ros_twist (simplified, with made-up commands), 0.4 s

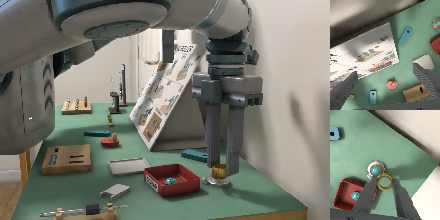R 545 -195 51, 0 -1 -100, 65 -76 0, 37. L 434 87 235, 0 0 -100, 0 -100 0, 128. Camera 468 -824 275, -5 98 -19, 100 5 0

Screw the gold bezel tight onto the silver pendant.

right_twist: {linear: {x: -0.004, y: 0.041, z: -0.006}, angular: {x: 0.02, y: 0.01, z: 0.31}}
right_gripper: {position: 0.000}
left_twist: {linear: {x: 0.000, y: 0.001, z: 0.000}, angular: {x: 0.00, y: 0.00, z: 0.00}}
left_gripper: {position: 0.128}
